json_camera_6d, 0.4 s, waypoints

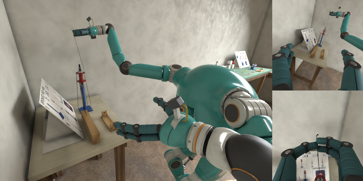R -386 -350 818, -86 31 -42, -50 -33 80, 0, tips 0 -8 129, 12 5 130, -12 5 130. L 14 63 370, -68 -18 71, 70 -44 56, 126, tips 0 75 145, 12 -74 147, -12 -74 147. Base. Camera 525, 2 -93 -37
{"right": {"position": [-0.386, -0.350, 0.818], "rotation": [-0.109, -0.894, -0.434, -0.504, -0.326, 0.799], "gripper": 0.000, "thumb": [0.000, -0.008, 0.129], "index": [0.012, 0.005, 0.130], "middle": [-0.012, 0.005, 0.130]}, "left": {"position": [0.014, 0.063, 0.370], "rotation": [-0.212, -0.879, -0.427, 0.699, -0.442, 0.563], "gripper": 0.126, "thumb": [0.000, 0.075, 0.145], "index": [0.012, -0.074, 0.147], "middle": [-0.012, -0.074, 0.147]}, "base": [0.000, 0.000, 0.000]}

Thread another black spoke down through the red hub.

{"right": {"position": [-0.386, -0.342, 0.818], "rotation": [-0.109, -0.894, -0.434, -0.504, -0.326, 0.800], "gripper": 0.000, "thumb": [0.000, -0.006, 0.128], "index": [0.012, 0.004, 0.129], "middle": [-0.012, 0.004, 0.130]}, "left": {"position": [0.014, 0.063, 0.370], "rotation": [-0.212, -0.879, -0.427, 0.699, -0.442, 0.563], "gripper": 0.126, "thumb": [0.000, 0.075, 0.145], "index": [0.012, -0.074, 0.147], "middle": [-0.012, -0.074, 0.147]}, "base": [0.000, 0.000, 0.000]}
